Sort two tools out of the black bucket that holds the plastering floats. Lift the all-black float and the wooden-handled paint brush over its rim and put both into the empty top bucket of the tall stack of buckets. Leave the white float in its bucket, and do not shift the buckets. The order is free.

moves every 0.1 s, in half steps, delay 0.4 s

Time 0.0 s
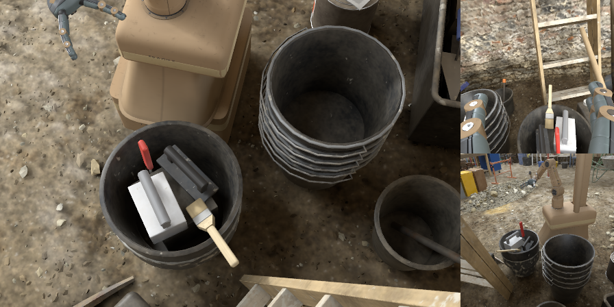C569 R426760409566514426425508435106t500437622i510562623m490562623e430722462

hold
R498506500
R498520500e500518500
R500536498e502536500
R500546498e500544500
R498552498e494544498
R498546500e496542500
R500538500e502540500
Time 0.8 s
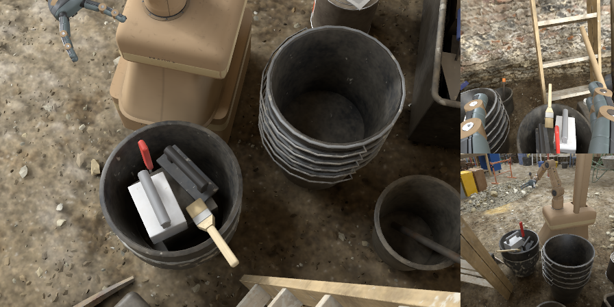C569 R426765409566514426425508435106t500437622i510562623m490562623e430726462

R500534498e504538500
R498522498e506532502
hold
hold
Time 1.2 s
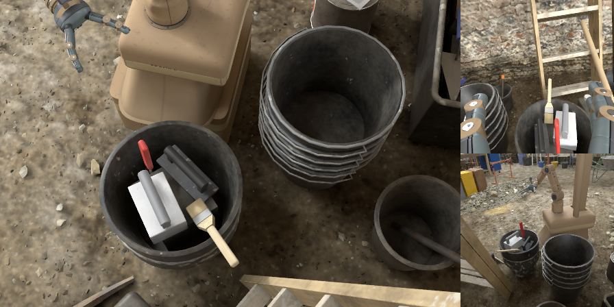C569 R426774410566514426425508434106t500437622i510562623m490562623e429733462

hold
hold
hold
R513514479508500504500t500505500i500495500m500495500
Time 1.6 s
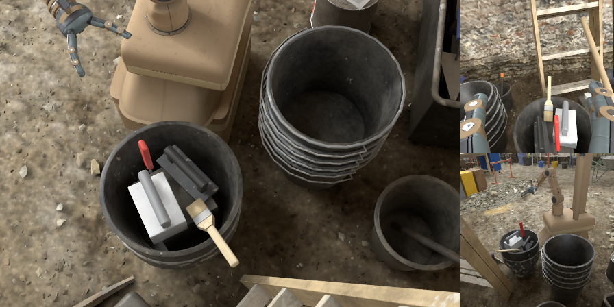C569 R426777409566514426425508435106t500437622i510562623m490562623e431739462

R528528457517498511500t500510500i500490500m500490500
R539536440523498517500t500512500i500489500m500489500
R548542431527500521500t500510499i500490499m500490499
R552546425529502524500t500508499i500490499m500490499
R554548421529502524500t500506500i500489500m500489500
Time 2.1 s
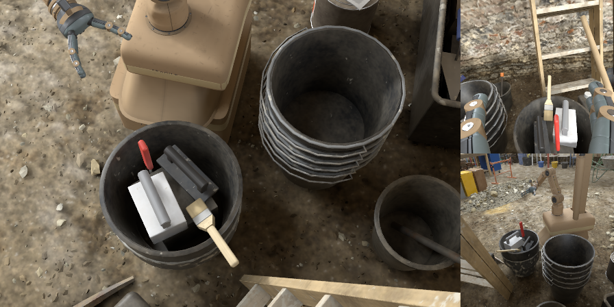C569 R428779406566519427425509435106t500439623i510560624m490560624e433738461

R558550421527504523500t500506500i500488500m500488500
R560550423525506523500t500506500i500494500m500494500
R560550425525508523500t500507500i500495500m500495500
R560552427523510523500t500507500i500497500m500497500
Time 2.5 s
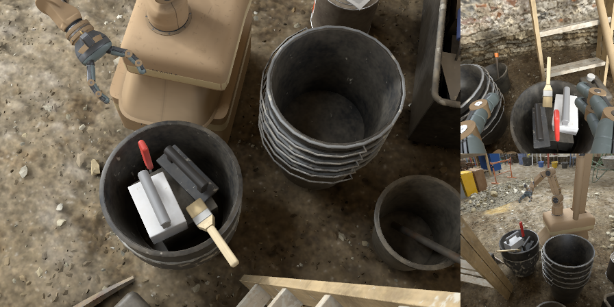C569 R438789391562543434424510436080t500452622i510546623m490546623e439737456

R562554429519510525500t500503501i500493500m500493500
R564556431515512523500t500498500i500498500m500498500
R564558433511512521500t500502500
R564560435507512520500t500504500i500497500m500497500
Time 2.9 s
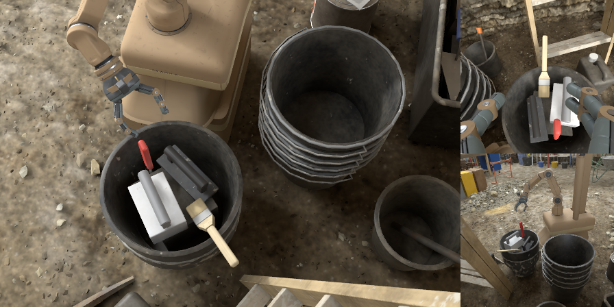C569 R452801375550565443420509441065t500459622i510538623m490538623e444739448

R561560439501512518500t500516498i500489499m500489499
R557560443497512516500t500500499i500501500m500501500
R553560447495510514500t500498500i500504500m500504500
R549560449493510512500
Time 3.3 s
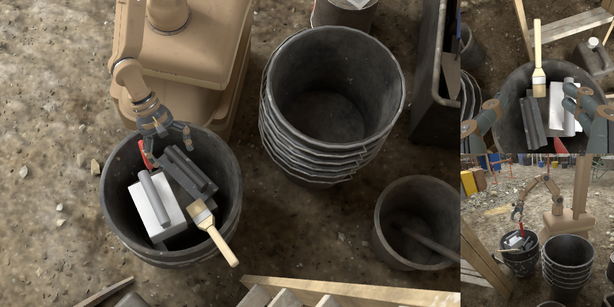C569 R465814360533578448415501448060t500460623i510535623m490535623e451745435

R543560452492508508500
R538560456490506505500
R530558460490506505500
R522554463490506503500
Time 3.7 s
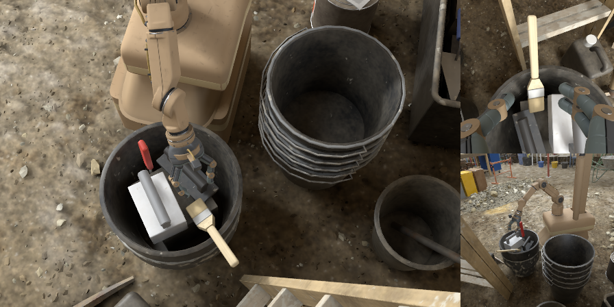C569 R477827348519581445411490455054t500464622i510533623m490533623e460756423

R514546469490504503500
R505536476492504504500
R501520488
R500506496
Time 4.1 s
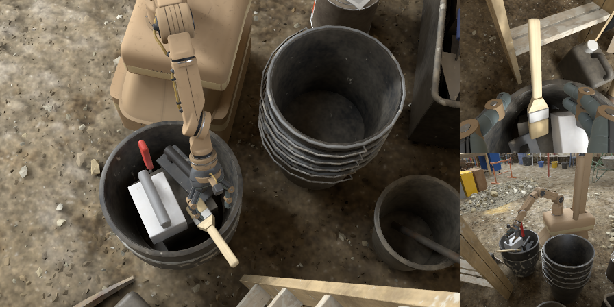C569 R485840338512578439410483461058t500463622i510535623m490535623e467769416

hold
hold
R499518486500498498500t500503500i500497500m500497500
R499536474500498496500t500508500i500492500m500492500
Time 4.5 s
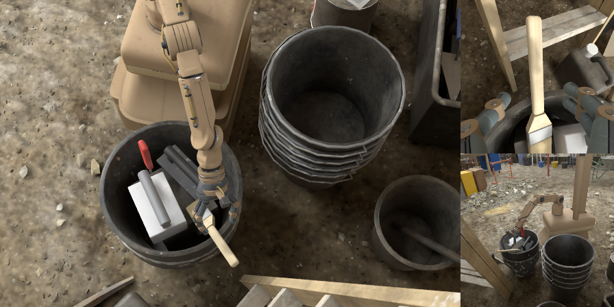C569 R486847334509576435409480464058t500463622i510535623m490535623e468775415

R502544470498498496500t500512500i500488500m500488500
R502544470498498496500t500512500i500488500m500488500
R501534478t500512500i500488500m500488500
R503520488t500513500i500488500m500488500
